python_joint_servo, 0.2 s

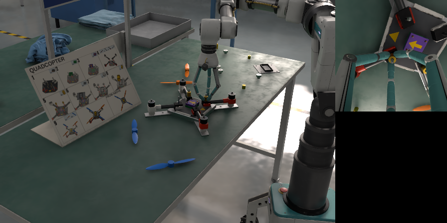R joints 98 36 -98 128 88 -84 129, 463 -48 60, 0 0 -100, 81 -59 0, 10, tips 0 -9 199, 10 7 199, -12 6 198. Torso joints 295. Base. Camera 424 1435 817, 12 -87 -49, -99 -13 0
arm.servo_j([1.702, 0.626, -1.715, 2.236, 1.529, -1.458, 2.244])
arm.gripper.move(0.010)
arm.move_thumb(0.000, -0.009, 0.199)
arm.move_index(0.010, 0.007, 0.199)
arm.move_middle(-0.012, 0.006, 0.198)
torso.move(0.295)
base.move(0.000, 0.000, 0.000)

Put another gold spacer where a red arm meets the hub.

arm.servo_j([1.699, 0.625, -1.718, 2.236, 1.523, -1.455, 2.245])
arm.gripper.move(0.000)
arm.move_thumb(0.000, -0.003, 0.197)
arm.move_index(-0.001, 0.001, 0.195)
arm.move_middle(-0.001, 0.002, 0.194)
